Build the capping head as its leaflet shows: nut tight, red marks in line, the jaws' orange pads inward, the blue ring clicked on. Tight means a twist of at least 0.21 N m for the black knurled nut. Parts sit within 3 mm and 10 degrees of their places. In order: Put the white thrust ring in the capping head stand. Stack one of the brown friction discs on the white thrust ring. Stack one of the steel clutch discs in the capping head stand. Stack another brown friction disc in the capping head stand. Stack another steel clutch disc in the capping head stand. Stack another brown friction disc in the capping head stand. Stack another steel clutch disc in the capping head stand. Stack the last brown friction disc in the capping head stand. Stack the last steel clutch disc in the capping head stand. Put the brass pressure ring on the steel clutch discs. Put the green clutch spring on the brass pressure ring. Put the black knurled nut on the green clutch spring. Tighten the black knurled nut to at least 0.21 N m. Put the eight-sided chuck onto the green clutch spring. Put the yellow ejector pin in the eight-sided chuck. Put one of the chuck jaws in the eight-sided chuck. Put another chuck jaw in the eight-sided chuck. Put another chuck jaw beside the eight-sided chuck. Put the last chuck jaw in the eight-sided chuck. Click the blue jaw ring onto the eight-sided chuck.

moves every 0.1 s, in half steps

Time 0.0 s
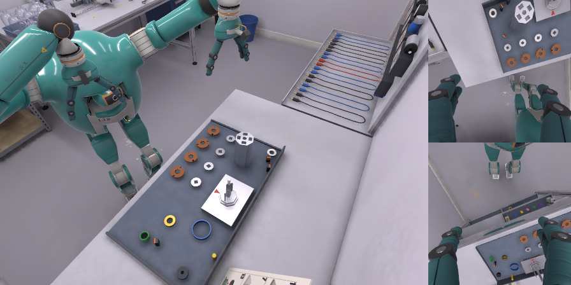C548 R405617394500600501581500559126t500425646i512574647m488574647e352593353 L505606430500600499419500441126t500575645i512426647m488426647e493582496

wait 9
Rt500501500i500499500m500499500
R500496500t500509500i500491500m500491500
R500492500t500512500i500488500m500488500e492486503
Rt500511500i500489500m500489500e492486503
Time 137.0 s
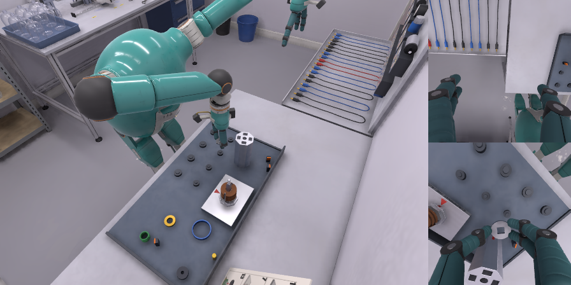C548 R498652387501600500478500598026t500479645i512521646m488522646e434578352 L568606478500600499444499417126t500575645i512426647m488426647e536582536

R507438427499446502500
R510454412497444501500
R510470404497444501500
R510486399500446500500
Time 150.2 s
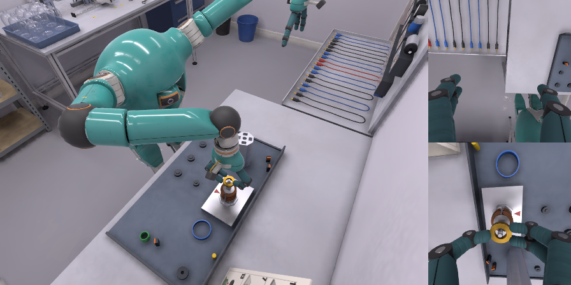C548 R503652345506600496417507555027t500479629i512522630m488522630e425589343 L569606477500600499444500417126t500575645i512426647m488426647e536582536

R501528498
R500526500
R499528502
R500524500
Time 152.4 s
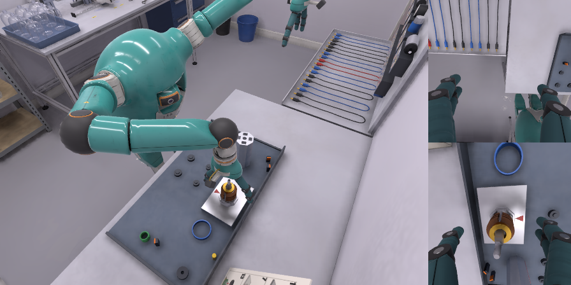C548 R502660344507600496417508555120t500431646i512567647m488568647e423592341 L569606477500600499444500417126t500575645i512426647m488426647e536582536

R449500480501492503500t500510500i500489500m500489500
R427500471501490503500t500507500i500488500m500489500
R410500464501486503500t500505500i500488500m500489500
R403500461501482503500t500505500i500489500m500489500e409504493
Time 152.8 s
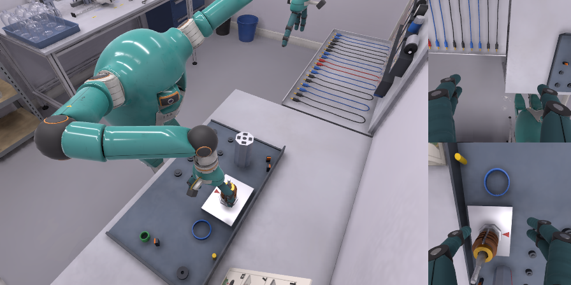C548 R487660338506600497413506549094t500442646i512552647m488554647e409593339 L569606477500600499444499417126t500575645i512426647m488426647e536582536

R401500460501478503500t500506500i500488500m500489500
R401500460502478505500t500507500i500488500m500489500
R401502460502478505500t500508500i500488500m500489500
R403502461500478504500t500509500i500488500m500488500
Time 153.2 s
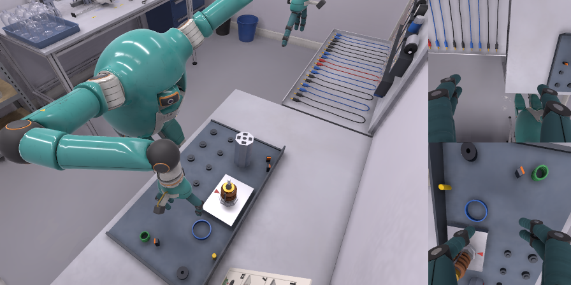C548 R465660330504600499406504533073t500450646i512539647m488541647e389596339 L569606477500600499444499417126t500575645i512426647m488426647e536582536

R403500461500480504500t500509500i500488500m500488500
R405502462502482505500t500509500i500495500m500490500
R414514466500484504500t500509500i500495500m500494500
R431526473500486504500t500512500m500496500
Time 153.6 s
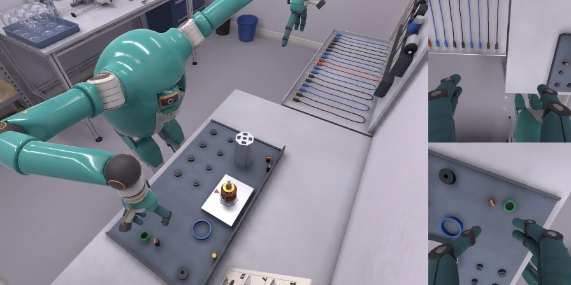C548 R445661322501600500402501520052t500461646i512530647m488529647e372600343 L568606477500600499444499417126t500575645i512426647m488426647e536582536

R463532485501492503500t500505500i500499500m500498500
R488528494499496502500t500503499i500496499m500496499
R498518499t500504500i500499500m500500499
Rt500505499i500497499m500498499
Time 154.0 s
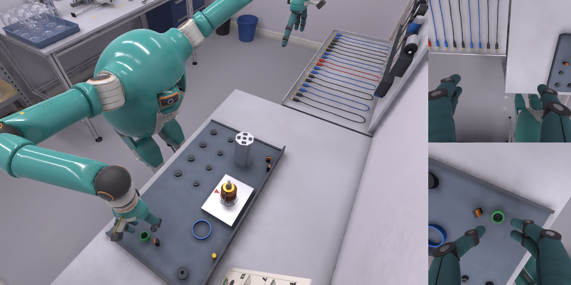C548 R440667320500600500401500515041t500467646i512526646m488526646e369601344 L569606477500600499444500417126t500575645i512426647m488426647e536582536

Rt500508498i500495499m500496499
Rt500501499i500499500m500500501
Rt500500501i500502501m500502501
Rt500499501
hold
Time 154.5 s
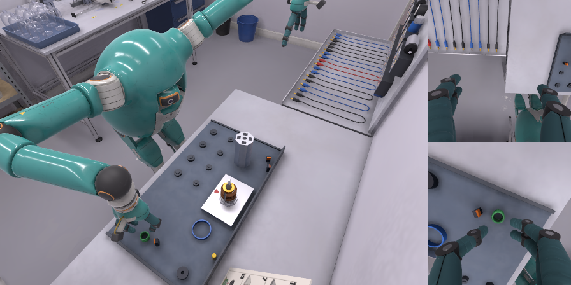C548 R440667320500600500401500515038t500472645i512526647m488526647e369601344 L569606477500600499444500417126t500575645i512426647m488426647e536582536

hold
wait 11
R502494496500492500500
R501488494500482500500
R501492489500476500500
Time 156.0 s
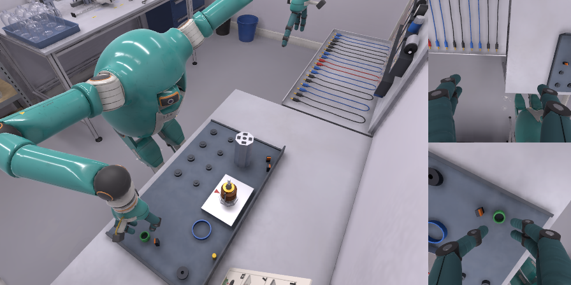C548 R440665319500600500400500507038t500472645i512526647m488527647e370601344 L569606477500600499444500417126t500575645i512426647m488426647e536582536

R503500486500472500500
R503508490500474500500
R500512496500480500500
R498508499500490500500
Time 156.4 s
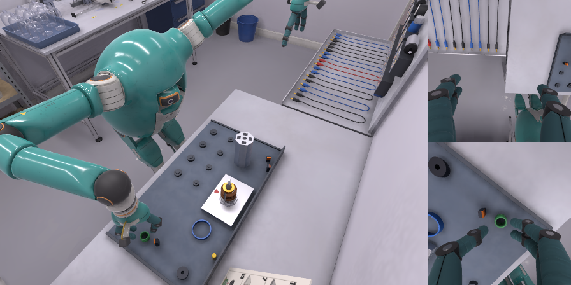C548 R440667317500600500401500490038t500472645i512526647m488527647e371601343 L569606477500600499444500417126t500575645i512426647m488426647e536582536

hold
R500500500
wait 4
R500508500
R499516497500498500500
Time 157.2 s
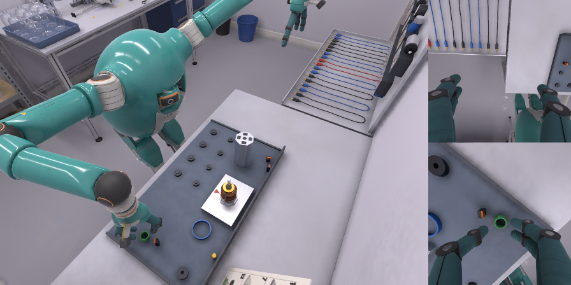C548 R440668317500600500401500489038t500472645i512526647m488527647e371601343 L569606477500600499444500417126t500575645i512426647m488426647e536582536

R499526497
R501534498
R500530500
R500520500
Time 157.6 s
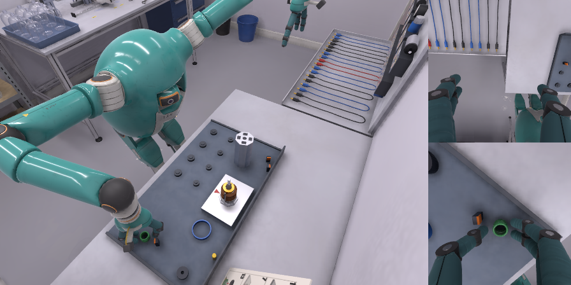C548 R440674316500600500401500489038t500472645i512526647m488527647e371601343 L569606477500600499444500417126t500575645i512426647m488426647e536582536

R500510500
hold
hold
Rt500504500i500495500m500495500
Rt500512500i500488500m500488500
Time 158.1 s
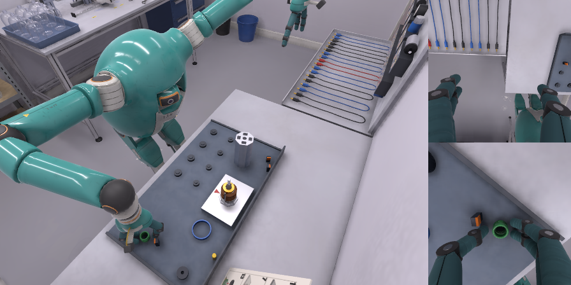C548 R440675316500600500401500489033t500474645i512524647m488524647e372602343 L569606477500600499444500417126t500575645i512426647m488426647e536582536

Rt500512500
Rt500503499i500497499m500497499
Rt500505498i500495498m500496498
Rt500508496i500493497m500494497
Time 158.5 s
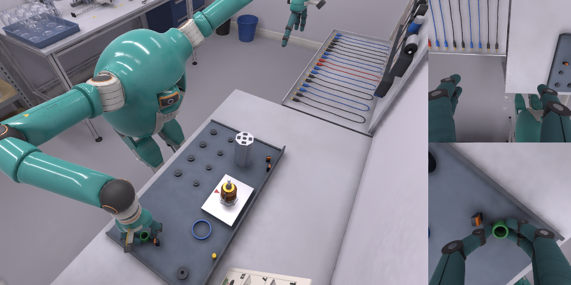C548 R440675316500600500401500489021t500480645i512518647m488518646e372602343 L569606477500600499444500417126t500575645i512426647m488426647e536582536

Rt500508497m500494498
hold
hold
R500488500
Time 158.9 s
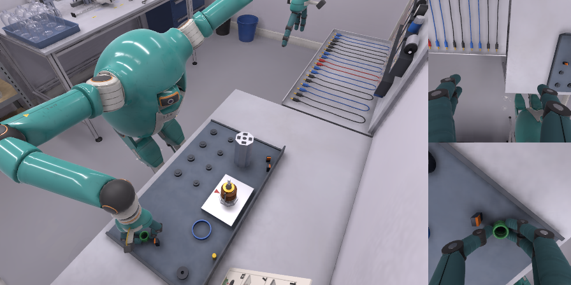C548 R440675317500600500401500489020t500481645i512518646m488517646e372602343 L569606477500600499444500417126t500575645i512426647m488426647e536582536

R500472500i500493498
R502448501500504500500
R505428503500510500500
R514412507500516500500
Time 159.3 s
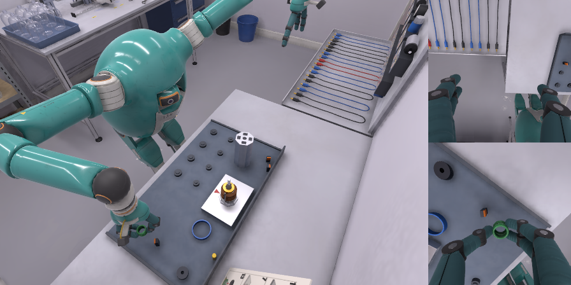C548 R441662317500600500400500494020t500481645i512518646m488517646e371601343 L568606477500600499444500417126t500575645i512426647m488426647e536582536

R528408512500520500500
R543414520502524501500
R560428527502526501500e556472488
R575446534500526500500e566466490
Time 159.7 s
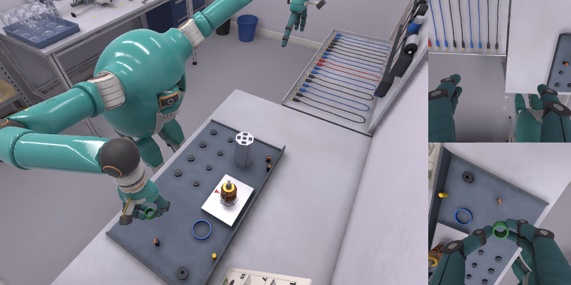C548 R452644322500600500401500512020t500481645i512518646m488517646e378597341 L568606477500600499444500417126t500575645i512426647m488426647e536582536

R583460539500526500500
R587480541502528501500
R593490542500528500500
R593498542500528500500
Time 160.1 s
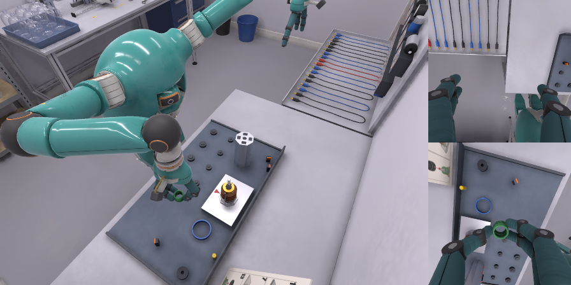C548 R472640331499600500405500532020t500481645i512518646m488517646e395591340 L568606477500600499444500417126t500575645i512426647m488426647e536582535

R595500543501528498500
R593500542501526498500
R589500542500522500500e587482516
R585500540500518500500e584482521
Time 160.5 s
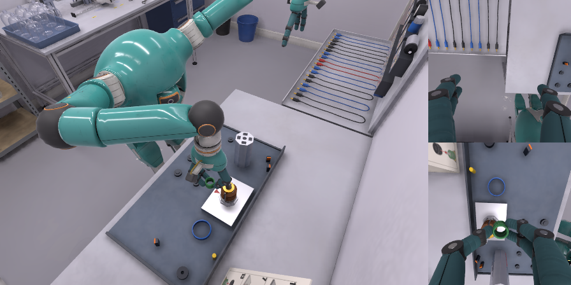C548 R492640340499600500413499549020t500481645i512518646m488517646e415587342 L569606477500600499444500417126t500575645i512426647m488426647e536582535

R576500535499516497500
R554502526501512498500
R533500515
R515500506500502500500
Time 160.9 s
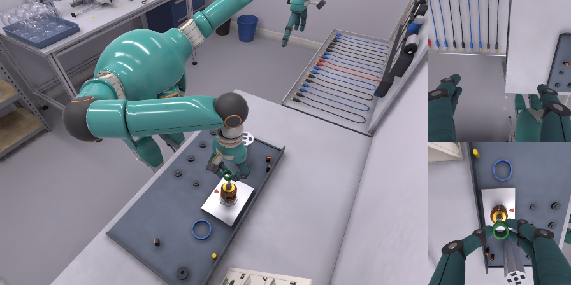C548 R502640345500600500417499555020t500481645i512518646m488517646e427586345 L569606477500600499444500417126t500575645i512426647m488426647e536582536

hold
hold
hold
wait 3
R501504498498500499500
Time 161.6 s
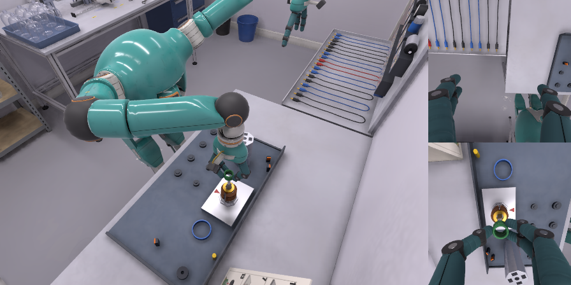C548 R502640345500600500417500556020t500481645i512518646m488517646e428586346 L569606477500600499444500417126t500575645i512426647m488426647e536582536

R499512497497500501500
R499524497
R501532498
R501532498
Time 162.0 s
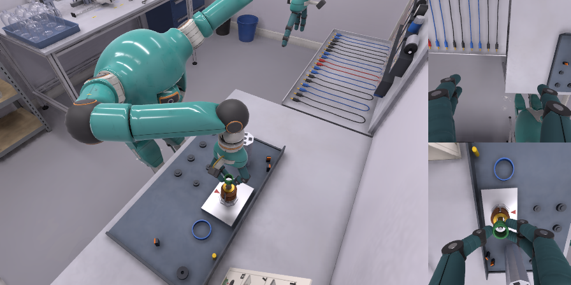C548 R502646344499600499417500556020t500481645i512518646m488517646e428587345 L569606477500600499444500417126t500575645i512426647m488426647e536582536

R500528500
R500524500
R500522500
R500520500
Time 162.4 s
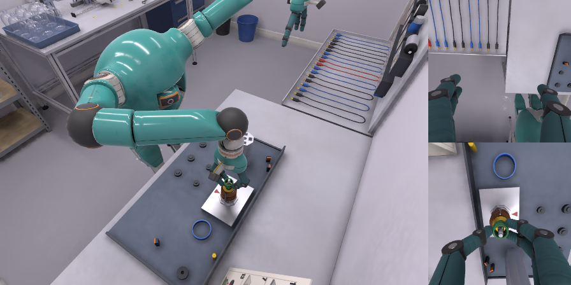C548 R502651344499600499417500556020t500481645i512518646m488517646e428589344 L569606477500600499444500417126t500575645i512426647m488426647e536582536

R500514500
R500508500
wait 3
Rt500504499i500496499m500498500
Rt500501500i500499500m500499500
